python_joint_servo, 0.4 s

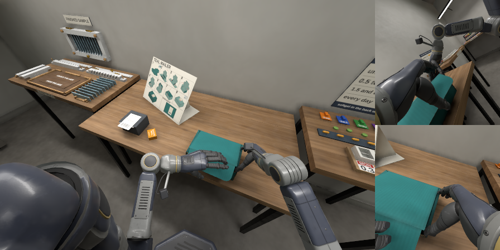R joints 49 30 -73 111 20 -75 52, 487 -84 88, 6 40 -91, 99 -14 0, 96, tips 17 -14 122, 21 104 124, 4 106 125, -12 107 122, -28 105 102. L joints 58 -16 -43 113 70 -85 -79, 373 19 113, 30 -64 -70, -29 64 -71, 96, tips 15 12 123, 21 -106 124, 4 -106 125, -12 -107 121, -28 -105 102. Torso joints 565. Base. Head 20 46. Camera 105 27 628, 66 24 -72, 34 -94 0
right.servo_j([0.856, 0.522, -1.276, 1.934, 0.354, -1.306, 0.913])
right.gripper.move(0.096)
right.move_thumb(0.017, -0.014, 0.122)
right.move_index(0.021, 0.104, 0.124)
right.move_middle(0.004, 0.106, 0.125)
right.move_ring(-0.012, 0.107, 0.122)
right.move_little(-0.028, 0.105, 0.102)
left.servo_j([1.017, -0.277, -0.750, 1.974, 1.225, -1.492, -1.372])
left.gripper.move(0.096)
left.move_thumb(0.015, 0.012, 0.123)
left.move_index(0.021, -0.106, 0.124)
left.move_middle(0.004, -0.106, 0.125)
left.move_ring(-0.012, -0.107, 0.121)
left.move_little(-0.028, -0.105, 0.102)
torso.move(0.565)
base.move(0.000, 0.000, 0.000)
head.move(0.347, 0.800)

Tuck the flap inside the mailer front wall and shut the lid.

right.servo_j([0.862, 0.501, -1.298, 1.911, 0.329, -1.288, 0.908])
right.gripper.move(0.089)
right.move_thumb(0.012, -0.007, 0.123)
right.move_index(0.018, 0.091, 0.127)
right.move_little(-0.029, 0.105, 0.102)
left.servo_j([1.013, -0.205, -0.799, 1.888, 1.255, -1.418, -1.383])
left.move_middle(0.004, -0.107, 0.125)
left.move_ring(-0.012, -0.107, 0.122)
torso.move(0.564)
head.move(0.346, 0.800)
